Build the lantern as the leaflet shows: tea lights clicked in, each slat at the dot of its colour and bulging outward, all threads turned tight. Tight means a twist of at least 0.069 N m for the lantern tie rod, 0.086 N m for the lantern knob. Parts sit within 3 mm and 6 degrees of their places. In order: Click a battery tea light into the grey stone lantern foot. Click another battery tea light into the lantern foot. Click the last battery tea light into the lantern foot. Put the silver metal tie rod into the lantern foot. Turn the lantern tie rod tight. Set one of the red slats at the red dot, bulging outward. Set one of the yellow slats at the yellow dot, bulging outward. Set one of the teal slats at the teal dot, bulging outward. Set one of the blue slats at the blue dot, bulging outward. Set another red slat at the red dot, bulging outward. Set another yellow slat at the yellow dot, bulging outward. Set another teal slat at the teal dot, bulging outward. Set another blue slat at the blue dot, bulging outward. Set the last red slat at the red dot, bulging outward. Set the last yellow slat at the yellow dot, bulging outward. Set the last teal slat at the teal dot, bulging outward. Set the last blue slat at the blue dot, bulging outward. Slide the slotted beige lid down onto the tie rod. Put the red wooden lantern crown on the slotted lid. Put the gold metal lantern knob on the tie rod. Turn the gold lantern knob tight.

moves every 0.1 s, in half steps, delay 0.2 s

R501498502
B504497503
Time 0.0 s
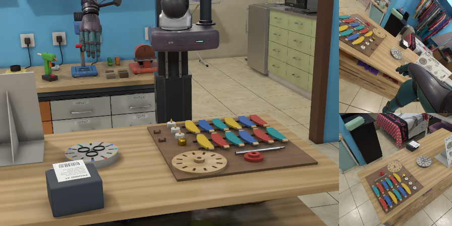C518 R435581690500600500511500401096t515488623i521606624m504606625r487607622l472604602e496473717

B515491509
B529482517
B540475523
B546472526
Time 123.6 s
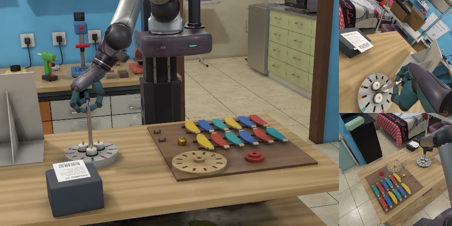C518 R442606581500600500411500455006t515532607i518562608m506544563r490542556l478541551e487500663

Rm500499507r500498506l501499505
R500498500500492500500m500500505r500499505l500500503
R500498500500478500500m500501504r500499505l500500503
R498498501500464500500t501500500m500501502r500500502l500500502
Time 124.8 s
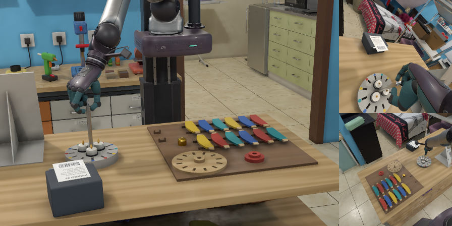C518 R442606581500600500444500417010t518529607i517565608m506543574r490540566l478539559e472496670

R498498501497472499500
hold
hold
hold
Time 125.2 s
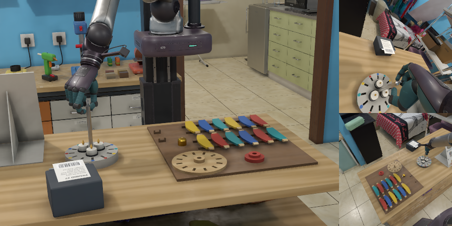C518 R442606581500600500460499408010t518529607i517565608m506543574r490540566l479539560e462497674

hold
R502498503t500505500i501495500
hold
Ri501495500
Rt500502500i500495500
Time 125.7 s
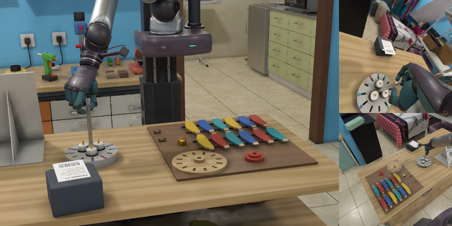C518 R442607581500600499461499408007t518531607i518562608m506543574r490540566l479539560e462497674

Ri500495500
Rt500497500i500495500
Rt500501498i500498498l500500499
Rt501505496i501495496m500500497r500500497l501500498
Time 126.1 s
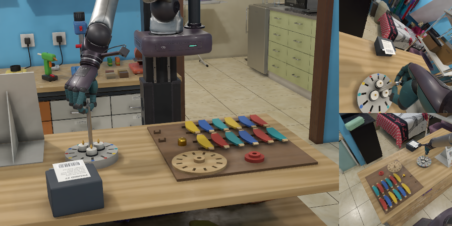C518 R442606581500600499461499408003t517532607i518557609m506543574r490540566l479539560e462497674

Rt501509495i502492494l501500497
Rt501507497m500500497r500500497
Rt501508497i502491495m500500497r500500497l501500497
Rm500500497r500500497
Rt500506497i501492496m500500497r500500497l501501498
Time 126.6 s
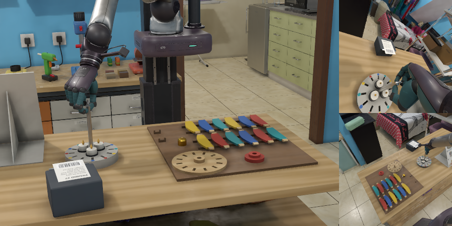C518 R442607581500600499461499408001t518534605i519557607m506544571r490540563l479539557e462497674

Rm500500497r500500497l500500498
Rm500500497l500500498
Rt501505498i501493497m500500497r500501497l500500498
Rt501502499i501495498m500500497
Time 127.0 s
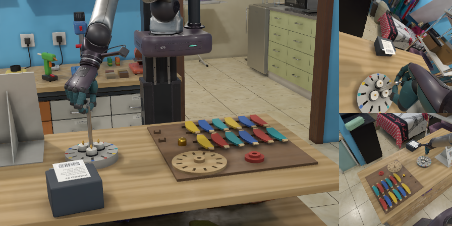C518 R442607581500600499461499408001t518535606i519557608m506544567r490540560l479540554e462497674

Rm500501498l500501499
Rr499502499
Rl500501500
hold
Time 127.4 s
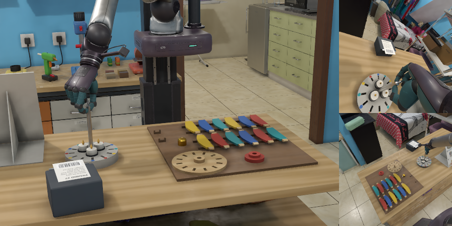C518 R442606581500600499461499408001t518534606i519557608m506544563r490542557l479540552e462497674

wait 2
Rt501506497i501495497m500500501r500500501l500500501
Rt500499500i500504500m500500502r500499502l500500502
Rt500498500i501505500m500500503r500499502l500499502
Rt497498500i504504500m500500503r500499502l501499502
Rt493500500i507500500r500500502
Rt491501500i508497500m500500502r500500502l501500502
Rt493502500i505496500
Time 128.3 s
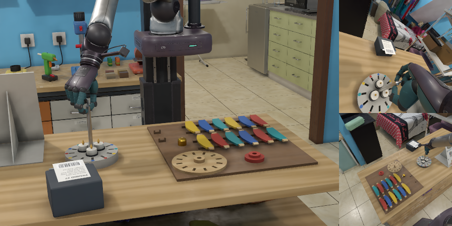C518 R442607581500600499461499408005t516533606i521561608m506544566r490541559l478540554e462497674

Rt498505499i500494499m500500502r500500501
Rt504509498i495491497r500500501l500500501
Rt508512496i494488495
Rt508508498i495491496
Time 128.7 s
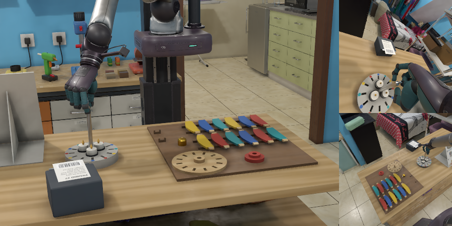C518 R442606581500600499461499408000t509536605i527556608m506544568r490541561l479540556e462497674

Rt508508497i495491495
Rt508508496i495491494r500500501
Rt508508495i498491494m500500501
Rt508508494
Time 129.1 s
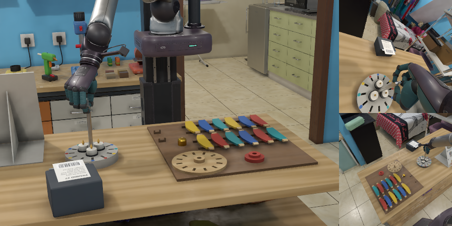C518 R442606581500600499461499408000t511537607i523556609m506544569r490541562l478540556e462497674

Rt508509494i497490493l501500501
hold
Rt508509495
Rt508510494
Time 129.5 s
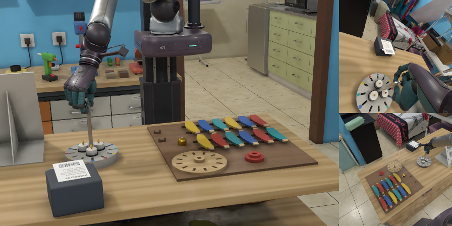C518 R441606581500600499461499408000t513537606i523556609m506544570r490541563l479540557e461497674

Rt506498500i495502499
Rt506497499i494505499
Rt505495500i495505500
Rt500498500i501503500
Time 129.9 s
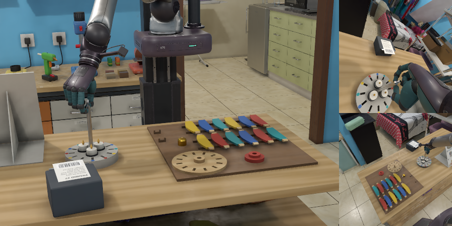C518 R441607581500600500461500408002t517534606i520558608m506544570r490541563l479540557e462497674

Rt494499500i506501500
Rt491501500i509498500
Rt491502500i508497500
Rt495504500i503495499
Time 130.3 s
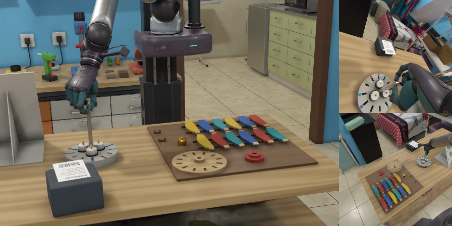C518 R442607581500600499461499408005t513532606i524561608m506544570r490541563l479540557e462497674

Rt502508498i497492497
Rt507511496i494489495
Rt509508497i495490495
hold
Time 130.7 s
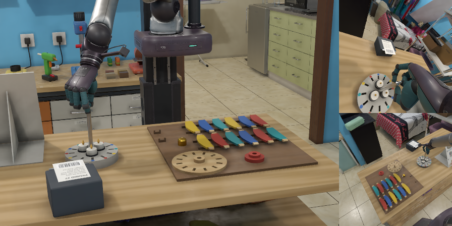C518 R442606581500600499461499408000t510537605i526555607m506544570r490541563l479540557e462497674

hold
Rt508508496i494491494
Rt508508495
Rt509508495
hold
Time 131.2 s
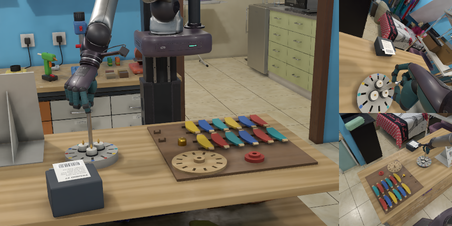C518 R442606581500600499461499408000t511537606i527554608m506544570r490541563l479540557e462497674

Rt510509494
Ri497490494
Rt507509495i497491495
Rt507505497i497495496
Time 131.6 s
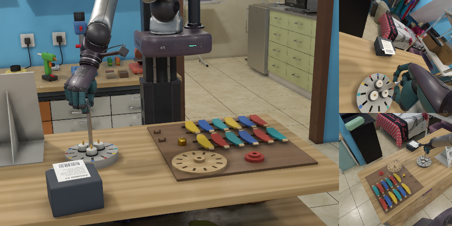C518 R441606581500600499461499408000t512537606i524556608m506544570r490541563l479540557e461497674

Rt506499499i498502499
Rt506496500i498506500
Rt504496500
Ri499503500
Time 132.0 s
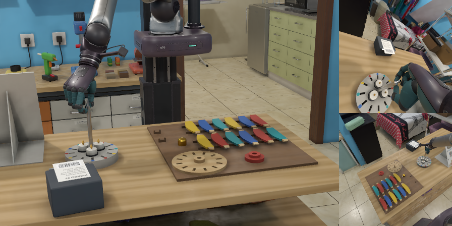C518 R441607581500600500461500408001t517535605i519557608m506544570r490541563l479540557e462497674

hold
Rt499500500
Rt499500500
Rt499499501i500501500m500500502r500499501l500500501
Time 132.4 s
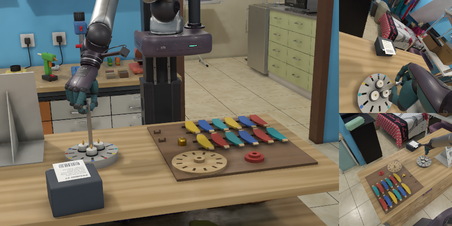C518 R442606581500600499461499408006t518532605i518562608m506544570r490541563l479540557e462497674

Rr500499503l500500502
Rt499500501i500499500m500499504l500499502
Rt499505500i500495500
hold
Ri501495500
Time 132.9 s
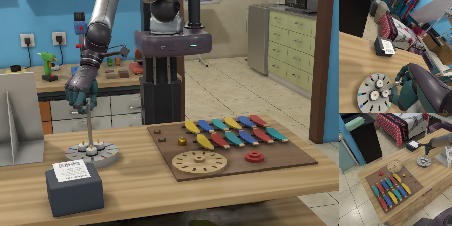C518 R442606581500600499461499408006t518532607i518562608m506544573r490540566l479539559e462497674

Rt500498500i500499500
Rt501506496i501492495m500500499r500500499l500501499
Rt502514491i503486490m500500497r500500497l501500497
Rt503520488i504482487
Rt503518489i504483488m500500497r500500497l501500497
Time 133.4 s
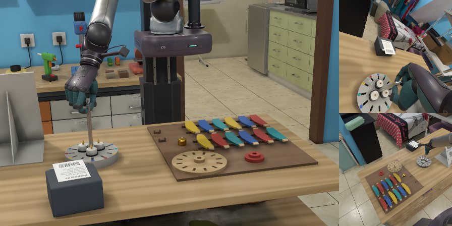C518 R442607581500600499461499408000t517535606i518557607m507543573r490540565l479539559e462497674

R501496502500510500500t503519489i504481488m500500497r500500497l501500497
R502498503500524500500m500500497
R502498503500538500500t503519488m500500497r500500497l500500498e568494469
R502498503500546500500m500500497l500500498
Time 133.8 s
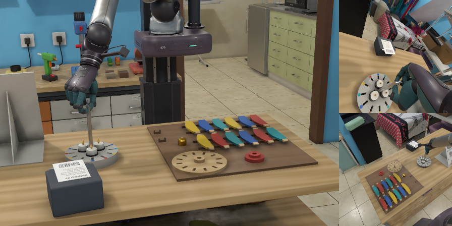C518 R442606581500600499457499410000t517535606i519557608m507543569r490540561l479539555e464496673

R502498503501550502500m500500497r500501497l500501498
R502498503501552502500
R501498502501552502500m500500497l500501499
R501498502500552500500
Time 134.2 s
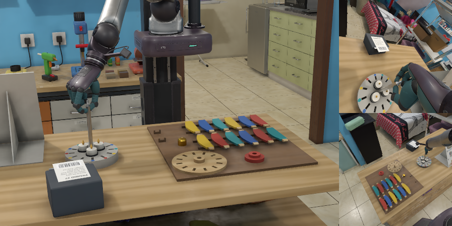C518 R442606581500600500435499424000t515536606i519557608m507543565r490541558l479540553e477496668

R499498503500550500500m500501498r499501499l500501499
R500498504500550500500
R502498503500540500500
R501498502501526502500t508520487m500501500r500501499l500501499
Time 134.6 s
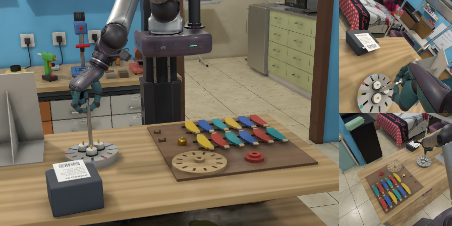C518 R442606581500600499417500445000t513535606i519556608m507544563r490541557l478541552e485498664

R501498502
hold
hold
hold
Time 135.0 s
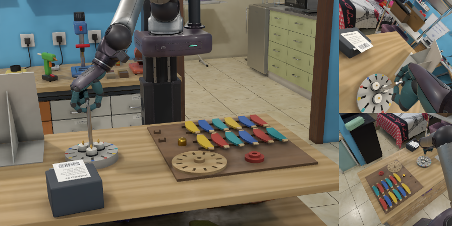C518 R442606581499600500411499454000t513535606i519556608m507545563r490542556l478542551e488500663

Rt506515491i502487491r500501500
Rt502504498i501496498r500501500
Rt500499500i500501500r500499500
Rt499496501i498503500r500499500
Rt500494501i499507500m500500501
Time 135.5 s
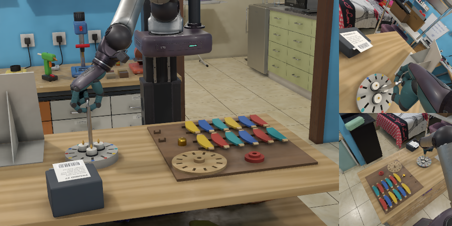C518 R442606581499600500411499455001t514535606i520556608m507545563r490543556l478542551e488500663

Rt501488499i498514499m500499505r500499502l500499501
Rt503492499i498511499m500498507r500499506l501498505
Ri499506500m500498508r500499505l500498504
Rt503500500m500500506l501498506
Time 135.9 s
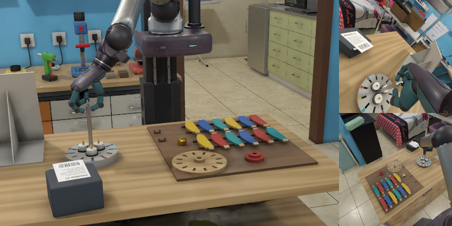C518 R442606581499600500411499454017t514524606i517569607m507544567r490541558l478541552e488500663

Rr500500502
R499496503m500501502r500500502l501500504
R499494503r500500502l500500502
R499490503r500500502
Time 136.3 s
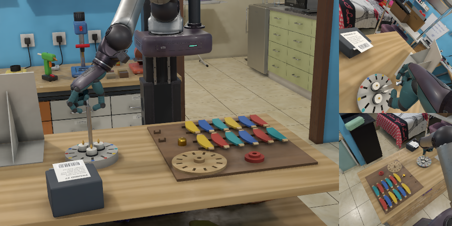C518 R442606581499600500411499455018t517524606i517570608m507544573r490540562l479539558e488500663

R499478503r500500502
R501466502r500500502
R501454502
R501454502
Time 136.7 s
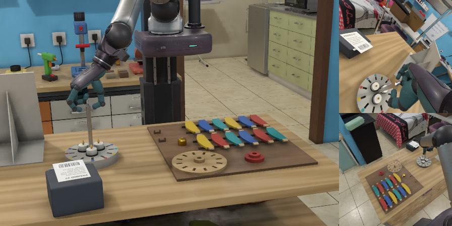C518 R442605581499600500411499455018t517524606i517570608m507544574r490540565l478539559e488499663

R499466503
hold
hold
hold
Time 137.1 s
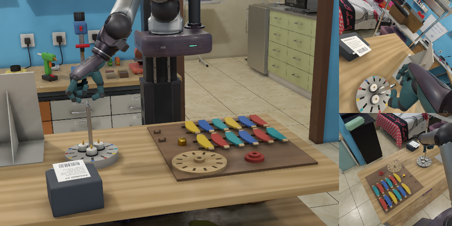C518 R442598581499600500411499455018t517524606i517570608m507544574r490540566l478539559e487496666

hold
Rt500499502i499501503
Rt501493510i498509511
Rt501481517i497523516
Rt501471515i499530512
Rt498473507i500524504
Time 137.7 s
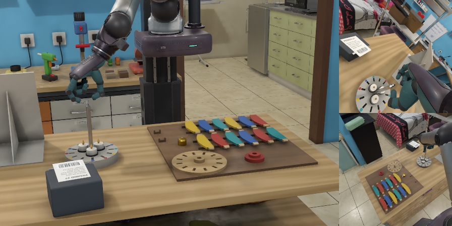C518 R442598581499600500411499455021t517522610i516573613m507544574r490540566l478539559e487495666

Rt498482500i501512499
Rt498492498
Rt499497499
Rt499502500i500499500
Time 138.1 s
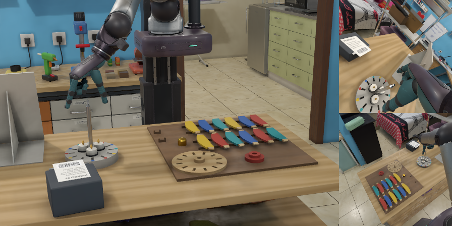C518 R442598581499600500411499455069t516491624i515605624m507544574r490540566l478539559e487495666

R502480503t499516501i500489501
R505450504i500488501
R529434512499502498500t500514501i500485501
R569440527499506498500t500513500i500486500e534450535
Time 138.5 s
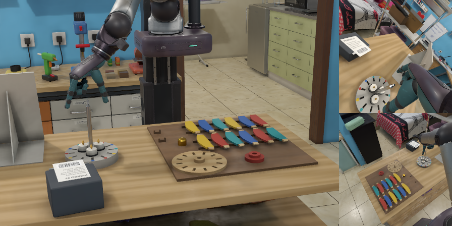C518 R442598581499600500411499455065t515493624i515601625m507544574r490540566l478539559e487495666

R608472540499508498500t500514500i500487500e558454532
R633506549497510499500t500513500i500488500e576468523
R640536553497510499500t500510500i500488500
R641550555497510499500t500509500i500488500
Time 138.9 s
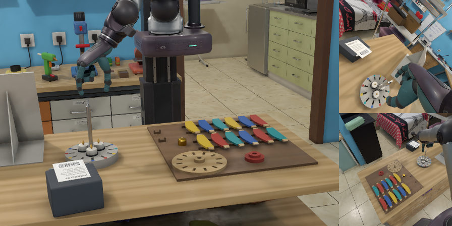C518 R453589585500600499410500457033t515515625i515581625m507544574r490540566l478539559e495487672

R638554554497510499500t500499500i500499500
R638556554499510498500t501510498i501489498m500500499r500500499l501500499
R640558556499512498500t500504500i500497500m500500501r500500501l501500500
R640558556499512498500t501512497i501488497m500500499r500500499l500500499e580516504
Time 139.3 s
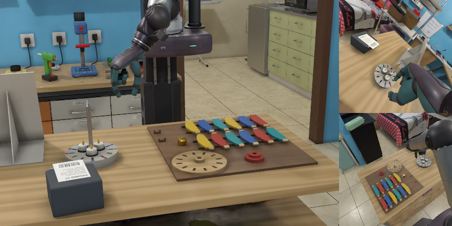C518 R475596594500600497407499462021t515522625i515571625m507544574r490540566l478539559e509486674

R641558555496510498500t500498501i500502501m500500501r500500501l500500501e580520504
R638558554497510499500t501509498i501492498m500500499r500500499l500500499
R640558553497510499500t499496502i499505502m499500501r500500501l500500501
R640558553499510498500t499497501
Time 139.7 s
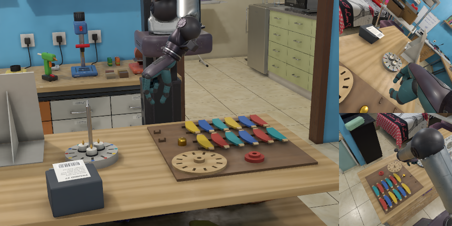C518 R495605601501600496405499468007t516531623i516562624m507544573r490540565l479539559e519488675

R640558553498510497500t499494501
R637560553498510497500e575544507
R621562549497510499500e568548502
R596562539
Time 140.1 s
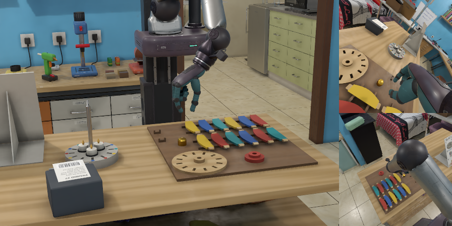C518 R520615611501600494404500473013t515527624i515566626m506544574r490540566l478539560e536494677

R564550526500506500500
R533532515
hold
R500502504499500498500
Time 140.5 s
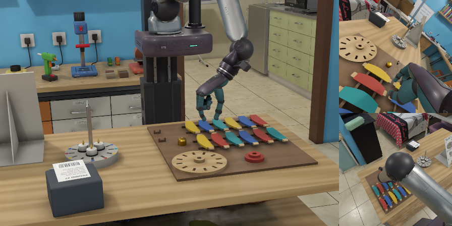C518 R536625617501600494403499477014t515527624i515566626m506544574r490540566l478539560e544501676

R499498503
hold
hold
hold
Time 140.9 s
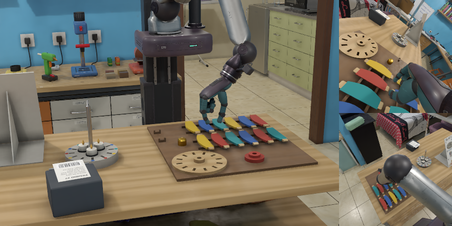C518 R536626617501600493402500478014t515527624i515566626m506544574r490540566l478539560e544501676

hold
R496498500
hold
hold
R496500500
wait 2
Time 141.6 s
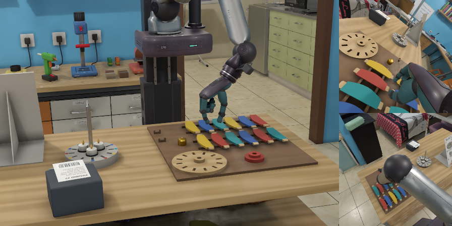C518 R536626617501600493403500478014t515527624i515566626m506544574r490540566l478539560e544501676

hold
R497524502
R497548502
R497562502
R498556501
R497536502
